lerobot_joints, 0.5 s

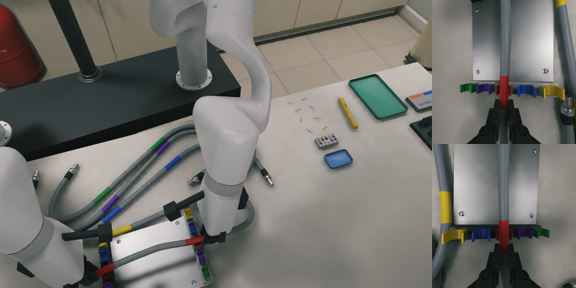R joints 22 22 0 117 16 24 -80, 603 -105 60, 24 21 -95, 97 -4 24, 12. L joints -18 27 34 115 -1 27 -85, 623 160 62, 21 -28 -94, -97 9 -24, 13. Camera 848 78 727, -53 23 -82, 39 92 0
{"right_j1.pos": 22.0, "right_j2.pos": 21.8, "right_j3.pos": -0.3, "right_j4.pos": 116.9, "right_j5.pos": 15.5, "right_j6.pos": 24.3, "right_j7.pos": -80.4, "right_grip.pos": 14, "left_j1.pos": -17.9, "left_j2.pos": 26.6, "left_j3.pos": 33.6, "left_j4.pos": 115.4, "left_j5.pos": -1.1, "left_j6.pos": 26.5, "left_j7.pos": -85.4, "left_grip.pos": 14}

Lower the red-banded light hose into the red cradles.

{"right_j1.pos": 21.5, "right_j2.pos": 23.6, "right_j3.pos": 0.3, "right_j4.pos": 117.1, "right_j5.pos": 16.0, "right_j6.pos": 22.2, "right_j7.pos": -81.1, "right_grip.pos": 0, "left_j1.pos": -17.1, "left_j2.pos": 28.4, "left_j3.pos": 32.6, "left_j4.pos": 115.7, "left_j5.pos": -2.1, "left_j6.pos": 24.4, "left_j7.pos": -85.0, "left_grip.pos": 0}
